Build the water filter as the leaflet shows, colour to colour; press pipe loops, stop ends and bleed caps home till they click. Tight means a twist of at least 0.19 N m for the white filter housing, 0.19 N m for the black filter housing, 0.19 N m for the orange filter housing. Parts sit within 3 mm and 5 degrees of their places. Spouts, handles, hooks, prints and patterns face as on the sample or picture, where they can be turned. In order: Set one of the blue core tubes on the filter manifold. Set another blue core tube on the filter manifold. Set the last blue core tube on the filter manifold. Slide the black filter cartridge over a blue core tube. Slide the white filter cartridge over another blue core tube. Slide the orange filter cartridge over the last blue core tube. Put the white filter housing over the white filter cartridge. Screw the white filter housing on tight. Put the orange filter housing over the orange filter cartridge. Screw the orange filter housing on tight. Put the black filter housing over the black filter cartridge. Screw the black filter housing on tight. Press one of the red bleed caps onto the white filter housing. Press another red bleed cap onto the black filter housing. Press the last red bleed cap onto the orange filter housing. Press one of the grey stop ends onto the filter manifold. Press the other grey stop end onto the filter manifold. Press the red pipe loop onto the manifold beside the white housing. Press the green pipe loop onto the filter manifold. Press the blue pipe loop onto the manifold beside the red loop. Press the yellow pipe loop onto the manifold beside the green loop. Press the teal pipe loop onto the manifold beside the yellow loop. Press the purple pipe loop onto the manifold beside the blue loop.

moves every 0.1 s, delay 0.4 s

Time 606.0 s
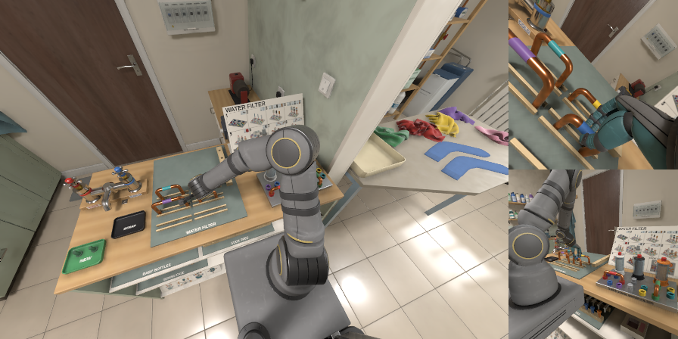C551 R451658341500600499466501594013t513525605i518551606m504551606e523561308 E481551

Rt501514496
Rt501513496
hold
hold
R501498501
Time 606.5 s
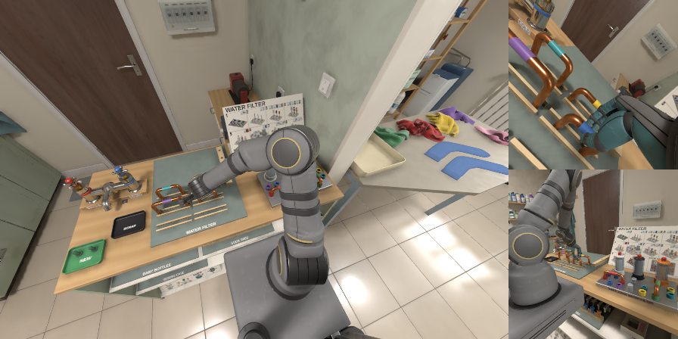C551 R451658341500600499466501594010t513528605i517550605m503550606e523561308 E481551

hold
R501495500e503500500
R502489500500502500500
R506482501500505500500
R517479503500510500500
R528480504500516500500
R537483505500520500500
R539485504500521500500
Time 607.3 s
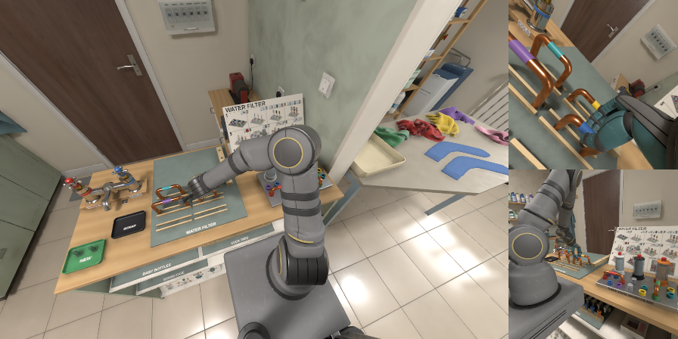C551 R451656341500600499467501594010t513528605i517550605m503550606e524560306 E481551

R541487505500521500500
R541489505500521500500
R541490505500521499500
R541491505500521499500
R541491506500521499500
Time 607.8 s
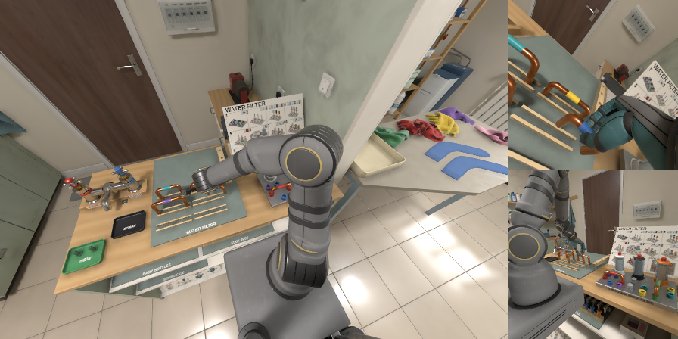C551 R465647343499600500493500600010t513528605i517550605m503550605e528552292 E481551

R542492506500521500500
R542492506500521500500
R542493505500521500500e488500476
R541494505500521499500e491501484
R542495505500521499500
